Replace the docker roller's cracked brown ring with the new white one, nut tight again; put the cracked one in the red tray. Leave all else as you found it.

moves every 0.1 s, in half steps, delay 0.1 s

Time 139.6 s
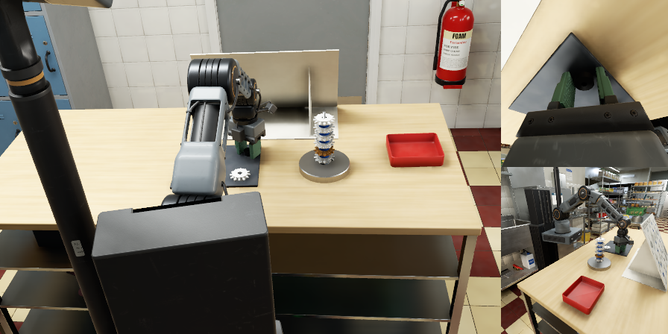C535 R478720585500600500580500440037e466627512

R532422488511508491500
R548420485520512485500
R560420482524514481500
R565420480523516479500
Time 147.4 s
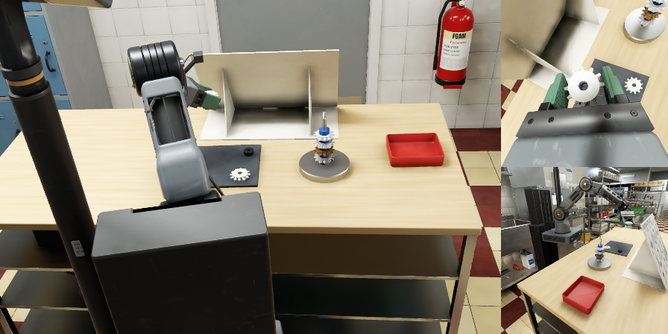C535 R455684591574557536544499410055e440613500

R451596517
R454598516
R465600511
R479596507
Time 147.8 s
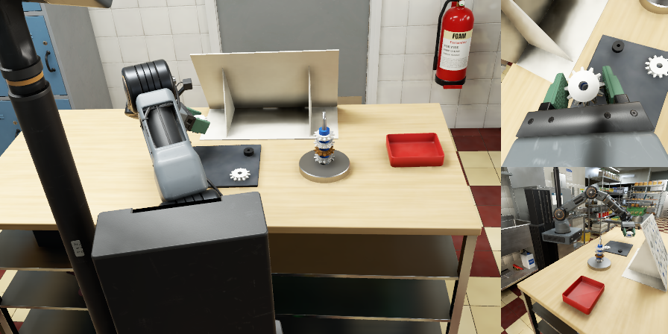C535 R445706594574557535544499410055e432630510

R490580502
R496558502
R500532500
R502518499
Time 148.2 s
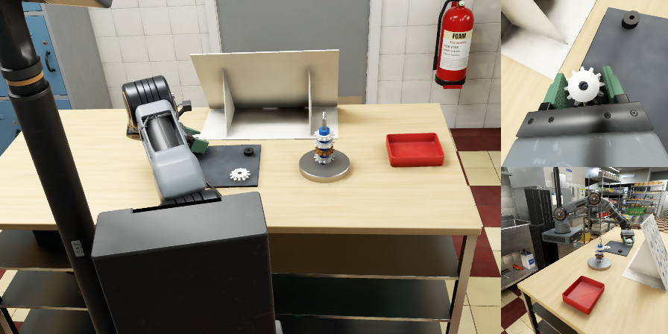C535 R444720595574557536544499410055e430638514

R500508500
R500504500
hold
hold
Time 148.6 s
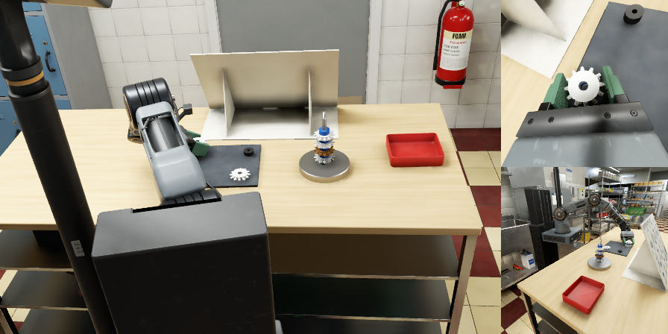C535 R444721595574557536544499410055e430639514

hold
R500502500
hold
R500502500
hold
hold
R500502500
R500504500
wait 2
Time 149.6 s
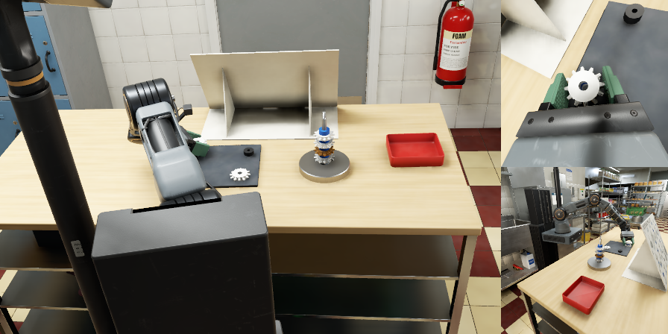C535 R444721595574557536544499410055e430639514

R500504500501500502515
R500504500501500502509
hold
hold
hold
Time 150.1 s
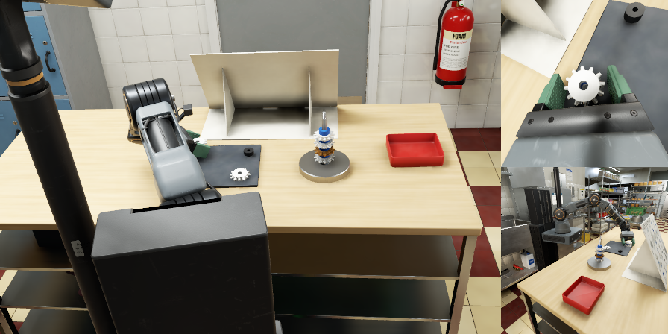C535 R444721595573558536544500410070e430639514

hold
hold
hold
R502478499500500500504
R504452498
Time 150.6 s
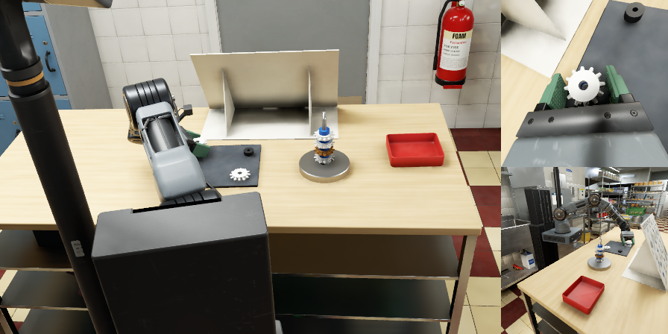C535 R444721595573558536544500410064e430638514

R517430495
R535426489
R562438482
R584452472
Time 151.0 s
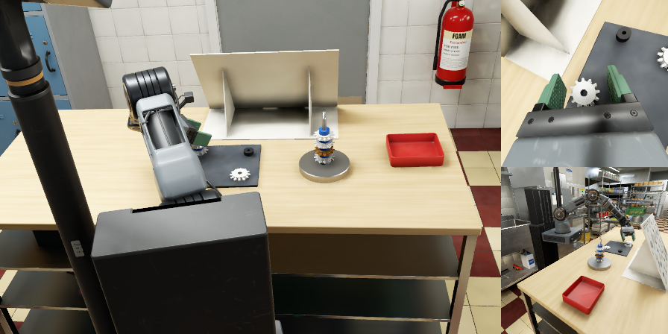C535 R448707593573558536544500410068e435626509

R596460469
R596460469
R596462469
R596462469
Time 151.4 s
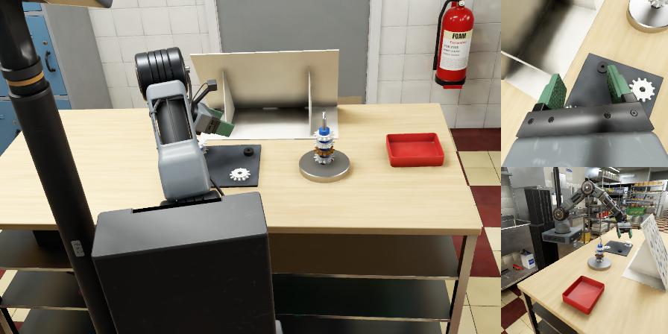C535 R468699587573558536544500410068e446615503

R596462469
R596460469
R596460469
R596460469
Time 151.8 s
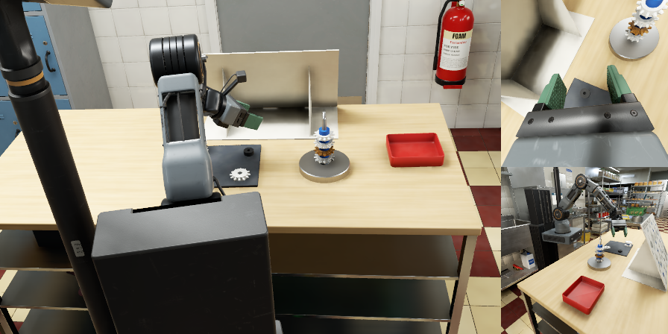C535 R488691581573558536544500410068e455607495

R596462469
R596462469
R596462469
R594462470
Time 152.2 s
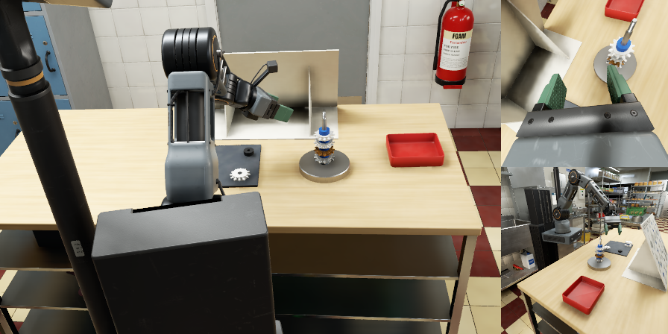C535 R508683574573558536544500410068e463601488

R594462470
R590464471
R575472476
R554482483
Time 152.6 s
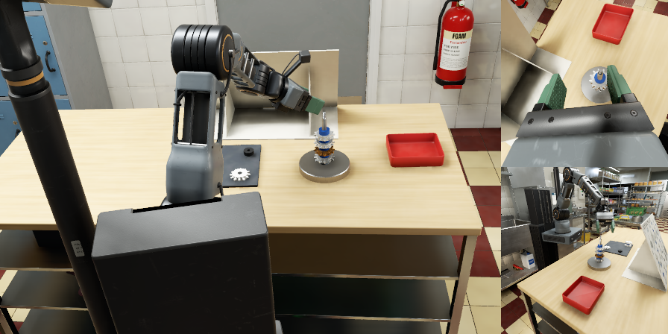C535 R527675568573558536544500410068e469599482

R531500491
R512512497
R502516499
R498510501
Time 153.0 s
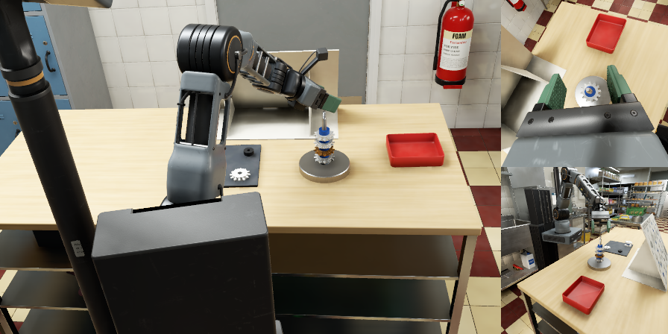C535 R533675566573558536544500410068e470599482

hold
R500502500
hold
hold
hold
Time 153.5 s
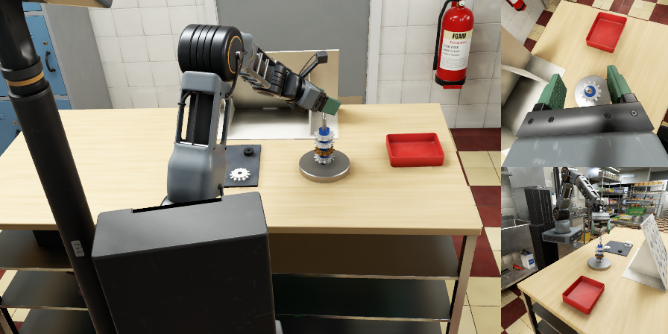C535 R533676566573558536544500410068e470600482

R500528500
R500558500
R500590500
R500598500
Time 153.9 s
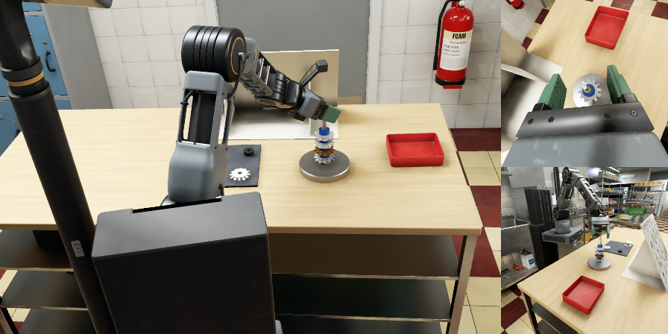C535 R533687566573558536544500410068e472603487

R500590500
R500568500
R498540501
R498520501
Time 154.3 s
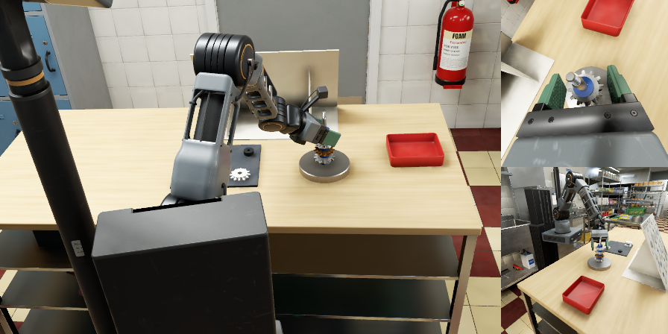C535 R533702566574557536544500410068e475609495

R500508500
R502506499
hold
R500500500
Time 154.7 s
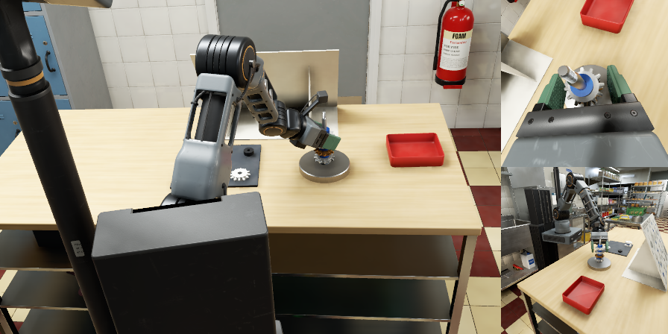C535 R533703566573557536544500410068e476610496

hold
hold
R500500500500500500478
hold
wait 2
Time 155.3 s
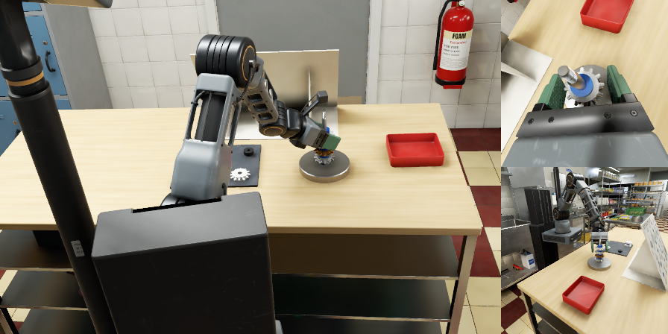C535 R533703566573557536544500410066e476610495

hold
hold
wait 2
R500486500
R500468500
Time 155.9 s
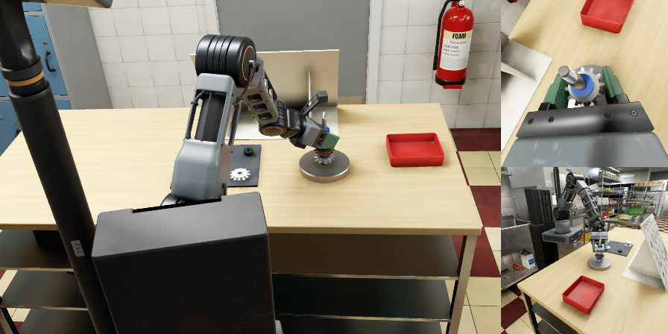C535 R533703566573557536544500410055e475610495

R500446500
R499432498
R499424498
R499424498
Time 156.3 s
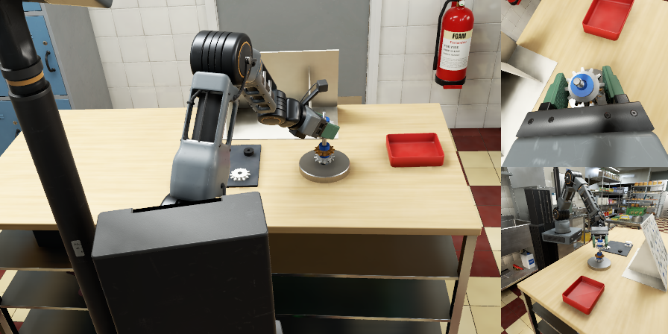C535 R533691566573558536544500410055e473604488

R499424498
R496426500
R484438503499498498500
R471456508
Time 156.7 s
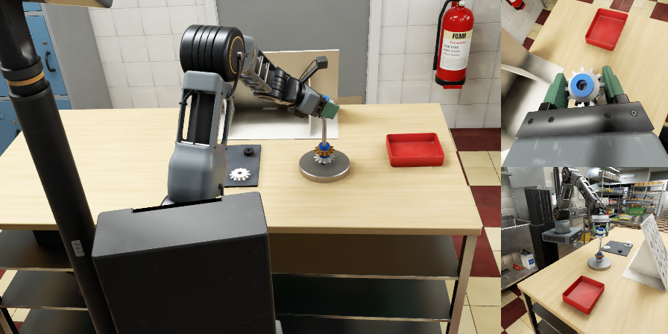C535 R532676566573557536544500410055e470599481

R451474513500496500500
R437488517500492500500
R429498518500492500500
R427504519500492500500
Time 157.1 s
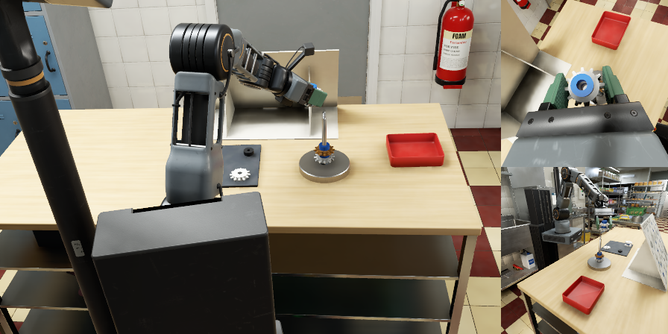C535 R521671569572557539548499412055e465597480

R427508517500492500500
R428514516500492500500
R431522517501492502500
R434530518500492500500
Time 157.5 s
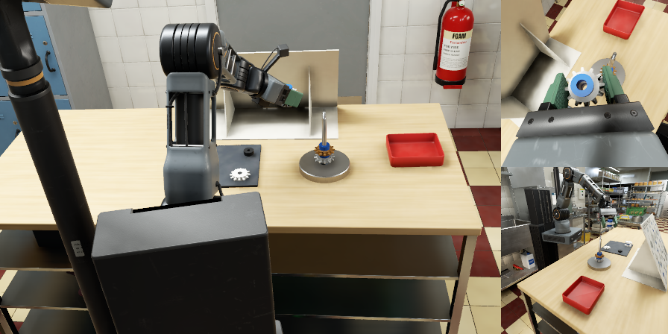C535 R506673573570557543553500415055e461598481

R436538517500492500500
R439542516500492500500
R440546513500494500500
R440546513500494500500
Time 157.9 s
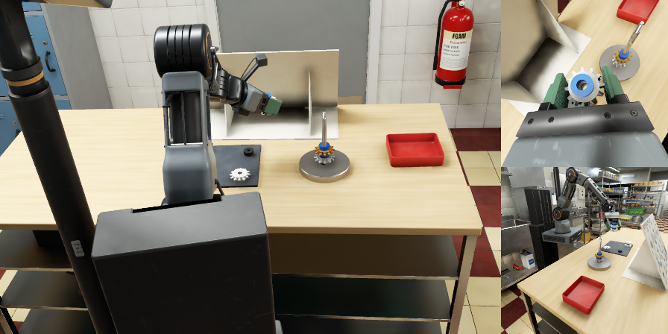C535 R493681576568557547557500418055e457600486

R441548515501494502500
R443546514501492502500
R443546514500492500500
R443546514500494500500
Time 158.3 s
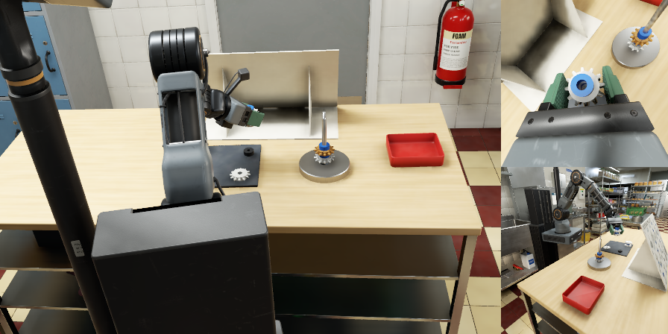C535 R481691579565557550561500421055e452605492

R443548514500494500500
R443548514500494500500
R448552512500494500500
R457558512500494500500
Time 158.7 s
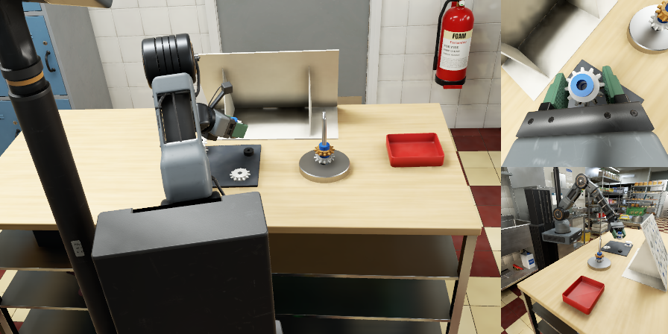C535 R469701582563557552564500423055e446611499

R475566507
R486566504
R496558500
R498544501
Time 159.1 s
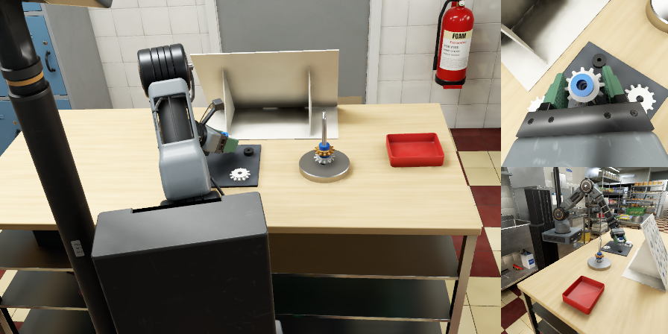C535 R464715583562557554565500424055e443619506

R500528500
R500516500
hold
R500504500
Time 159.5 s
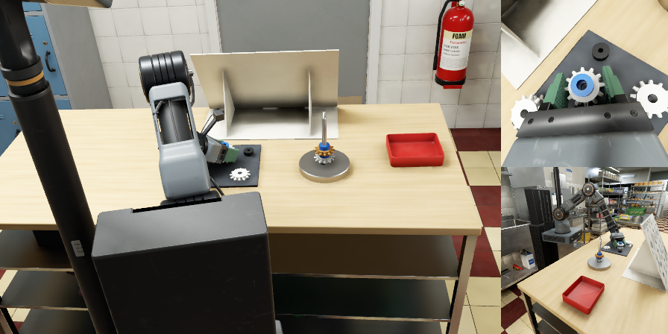C535 R464720583562557554565500424055e443622508

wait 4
R502502499
hold
hold
R500502500500500500514
R500502500500500500509
hold
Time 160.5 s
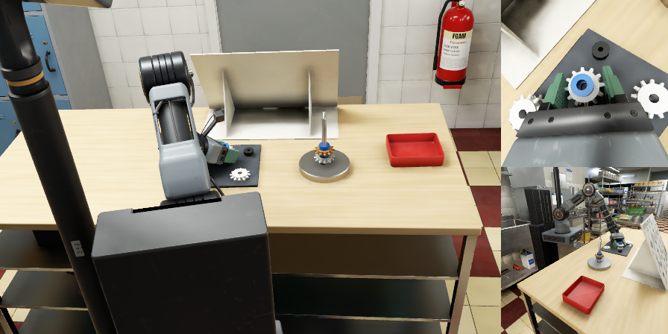C535 R464721583562557554565500424055e443622508

hold
hold
hold
hold
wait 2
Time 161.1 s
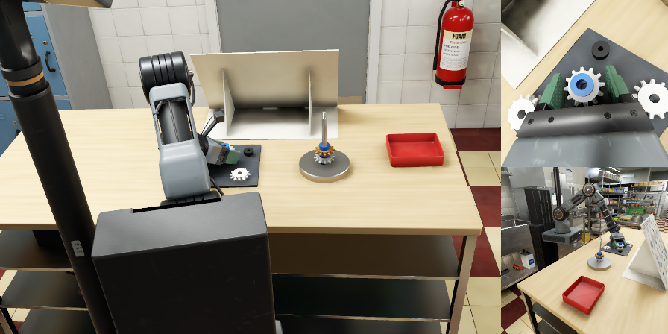C535 R464721583562557554565500424064e443622508

hold
R500474500
R502446499
R511422495
R525416493500502500500
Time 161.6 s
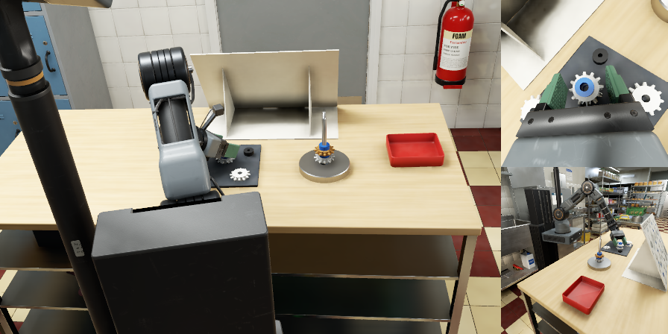C535 R464711583562557554566500425064e444616504

R552426488498506501500
R577442481500508500500
R595452478500510500500
R599452476500512500500
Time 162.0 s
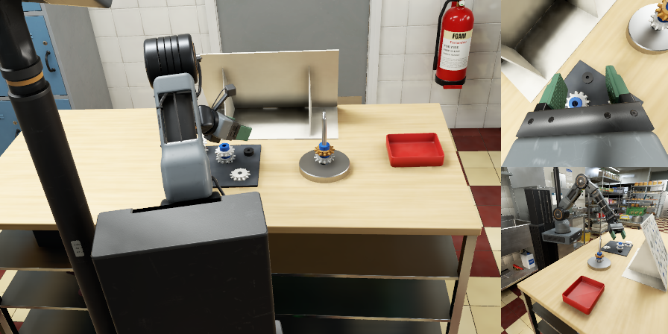C535 R479698579564557551562500421064e452607496

R599452476500512500500
R598454474500512500500
R596454475500512500500
R597454477499512498500
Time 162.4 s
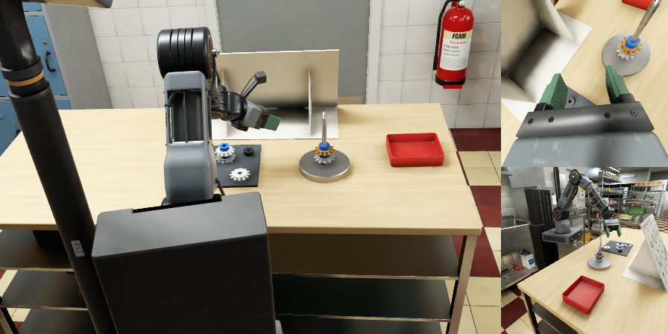C535 R499688574568558545555500416064e460602489

R597454477499510498500
R599454476500510500500
R596454475500512500500
R592456477500512500500
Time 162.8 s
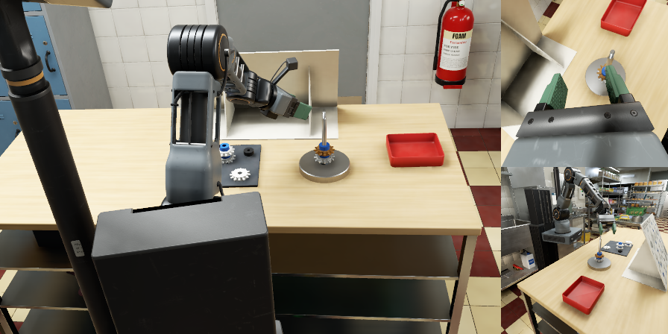C535 R520679569571558540548500413064e466599483

R577464481500508500500
R559476485499506498500
R534496492499504498500
R514512496
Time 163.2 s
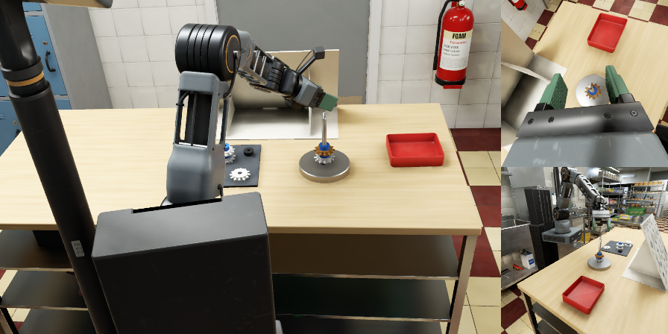C535 R532674566573558536544500410064e470599481

R502516499
R500510500
R500506500
hold
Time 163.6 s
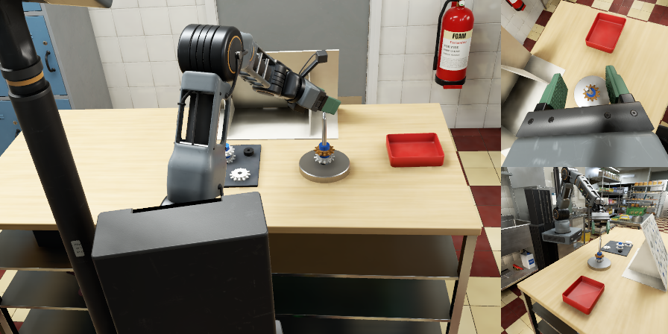C535 R533676566574557536544500410064e470599482

R500502500
hold
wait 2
R498522501500500500478
R498546501
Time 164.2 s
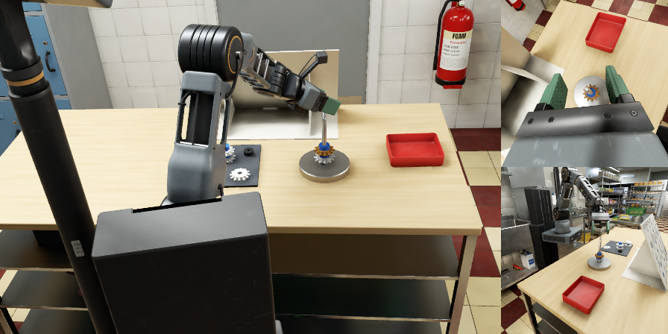C535 R533677566574557536544500410064e471600483

R499574503
R501588502
R500594500
R500584500
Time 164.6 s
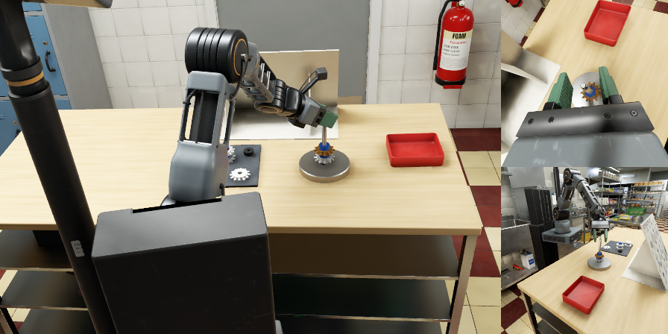C535 R533693566574557536544499410042e474606492

R500564500
R500542500
R500522500
R500512500
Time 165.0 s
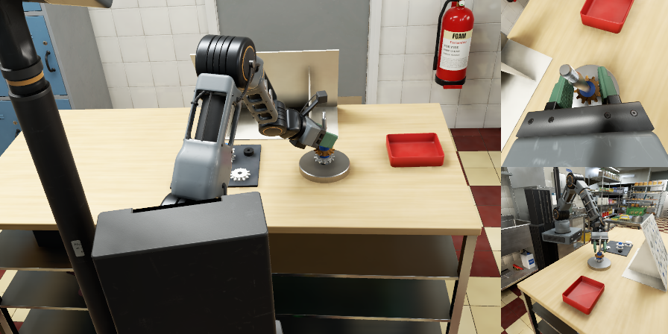C535 R533705566574557536544499410042e476611497

R500506500
hold
hold
hold
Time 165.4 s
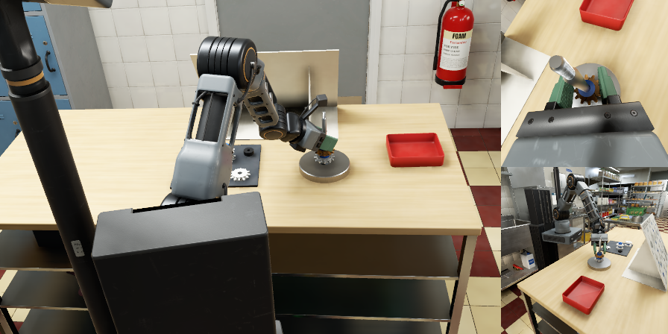C535 R533706566574557536544499410042e476612497

R500500500501500502477
hold
R500500500
hold
hold
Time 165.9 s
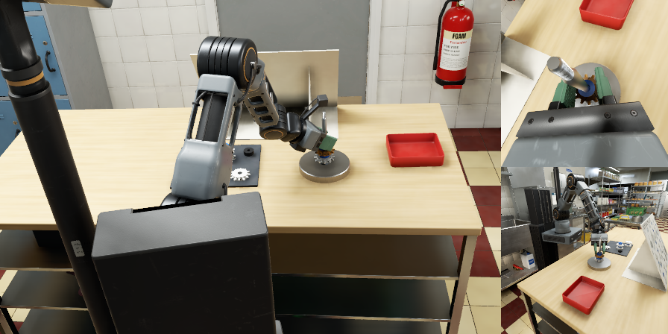C535 R533706566573558536544500410027e476612497

hold
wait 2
R500500500499500498490
hold
R500500500500500500500
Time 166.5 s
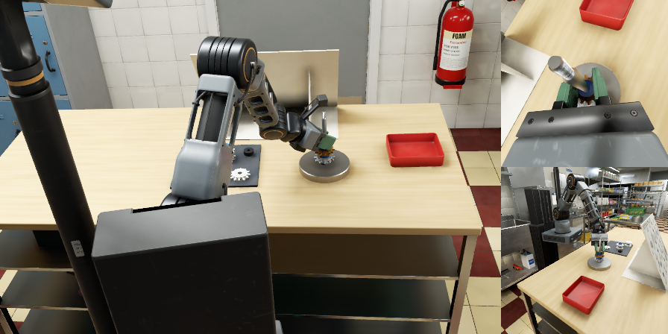C535 R533706566574557536544499410026e476612497

hold
hold
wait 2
R500476500
R500446500
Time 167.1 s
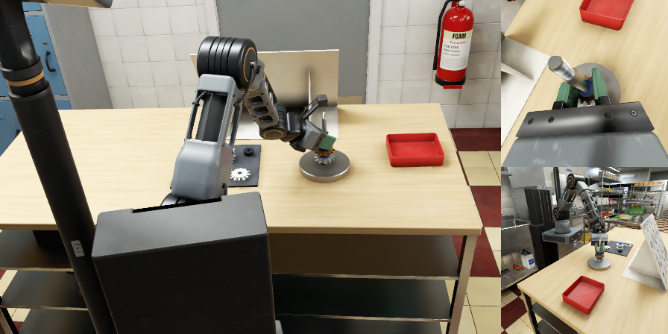C535 R533706566573558536544500410026e476611496

R500416500
R499402498
R500394500
R497398499
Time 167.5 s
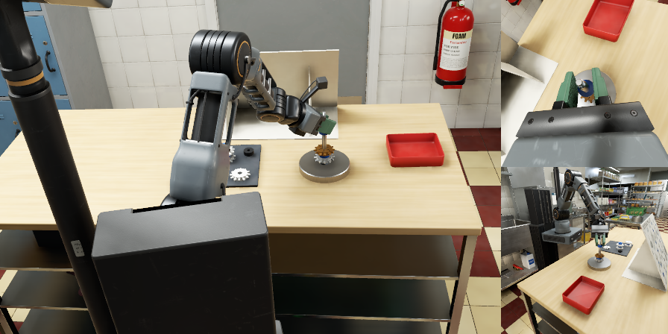C535 R533691566573558536544500410026e473604489

R483422496
R464454494
R440494492
R418526488
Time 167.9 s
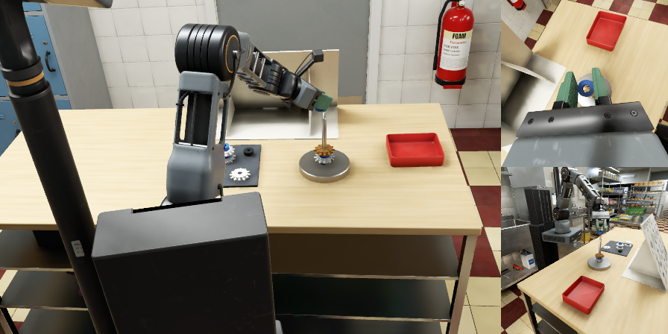C535 R528674565573558536544500410026e467598480

R405542487
R402546486500502500500
R402546486
R402548486
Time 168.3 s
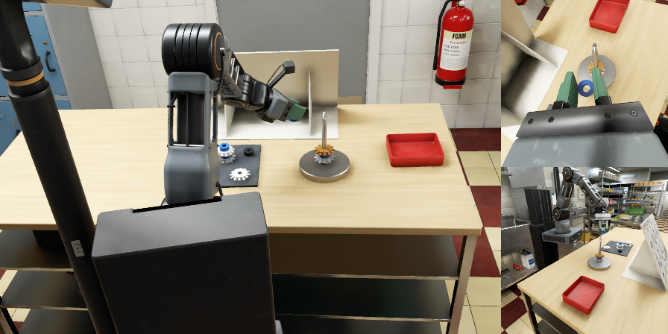C535 R508682563574557536543500410026e461598481

R402548486
R402546486
R402546486
R405546487
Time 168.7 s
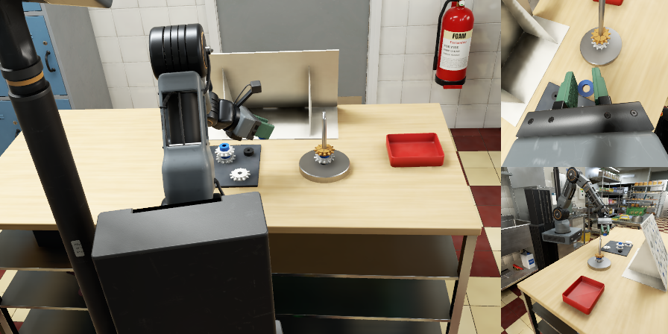C535 R487692560574557535543500410026e453600486

R407548488
R416552489
R441560491
R468564497
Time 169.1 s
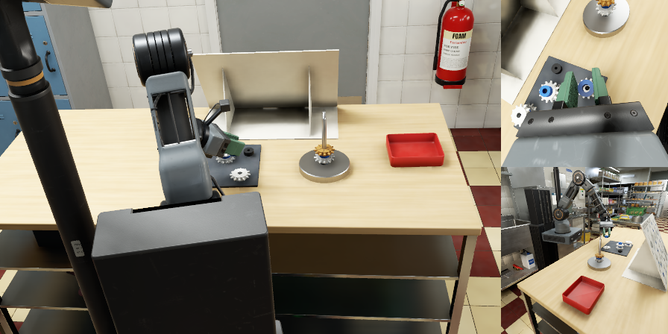C535 R469702557574557535543499410026e444605492

R489552500
R498534501
R500518500
R500510500
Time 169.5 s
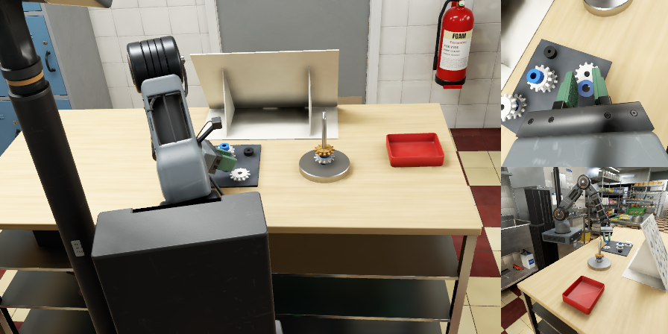C535 R467712557574557535543499410026e441610497

hold
R500502500
hold
R500502500
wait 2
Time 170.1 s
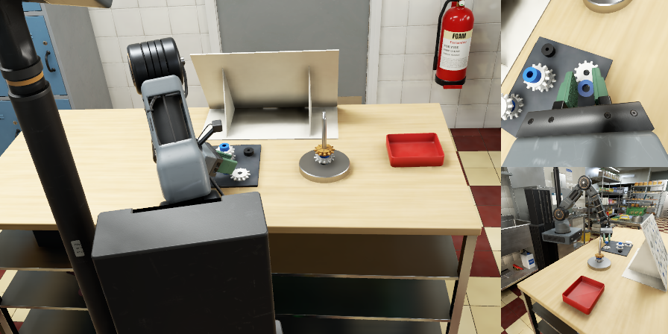C535 R466713557574557535543499410026e441611497

hold
R521502508
R540508517
R544516520
R532518514
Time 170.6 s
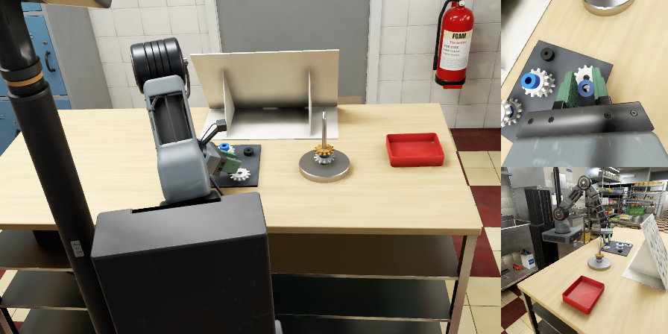C535 R472714559574558535543499410026e444612500

R516516506
R505514502
hold
R500504500
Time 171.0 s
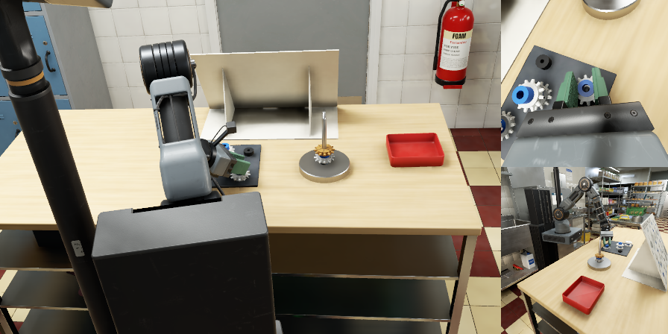C535 R475717560574557535543500410026e445614502

R500504500
hold
R500504500500500500500
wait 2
R500504500500500500514
R500504500500500500511
hold
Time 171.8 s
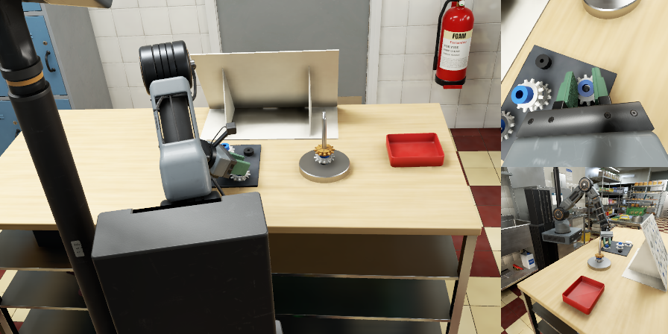C535 R475717560574557536543500410027e445614502

hold
hold
hold
hold
